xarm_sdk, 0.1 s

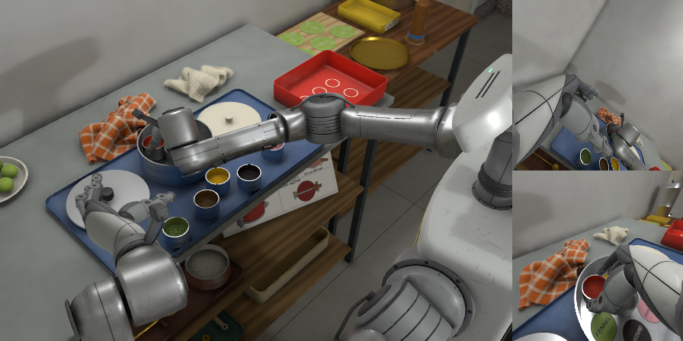R 823 -24 54, 52 17 -84, 31 -95 0, 34, tips 13 16 134, 16 84 136, 7 48 68, -12 46 61. L 536 295 326, 39 -87 -30, -91 -41 1, 104, tips 9 10 133, 25 -112 135, 6 -113 135, -11 -113 131. Base. Camera 27 688 966, 41 -59 -70, -82 -57 1
right.set_servo_cartesian([823.4, -24.4, 53.9, 180.0, -33.0, 18.1])
right.set_gripper_position(278)
right.move_thumb(12.9, 15.9, 133.9)
right.move_index(15.8, 83.8, 135.6)
right.move_middle(6.8, 48.3, 68.1)
right.move_ring(-11.6, 46.1, 60.5)
left.set_servo_cartesian([535.9, 295.0, 325.6, 177.1, -72.7, -63.2])
left.set_gripper_position(850)
left.move_thumb(8.8, 9.9, 133.1)
left.move_index(24.9, -112.5, 134.8)
left.move_middle(6.5, -112.5, 135.3)
left.move_ring(-11.4, -113.2, 131.3)
base.move(0.0, 0.0, 0.0)

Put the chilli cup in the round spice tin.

right.set_servo_cartesian([823.5, -24.3, 51.0, 180.1, -33.0, 18.0])
right.set_gripper_position(155)
right.move_thumb(13.9, 30.9, 131.9)
right.move_index(17.1, 69.8, 133.6)
right.move_middle(6.8, 47.8, 68.5)
right.move_ring(-11.6, 46.2, 60.6)
left.set_servo_cartesian([535.8, 294.8, 325.4, 177.4, -72.7, -63.4])
